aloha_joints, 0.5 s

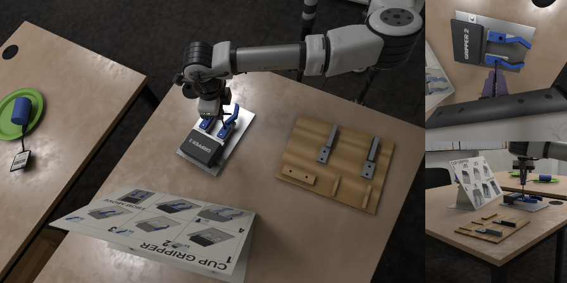R joints -7 101 89 86 80 91 6, 699 -337 143, 2 1 -100, -100 -9 -2, 4. Torso joints 529. Camera 1023 -122 821, -32 -28 -90, -25 94 -21
[-0.123, 1.770, 1.562, 1.503, 1.391, 1.597, 0.103, 0.04, 0.529]

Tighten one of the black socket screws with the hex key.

[-0.124, 1.726, 1.519, 1.503, 1.431, 1.632, 1.217, 0.00, 0.528]
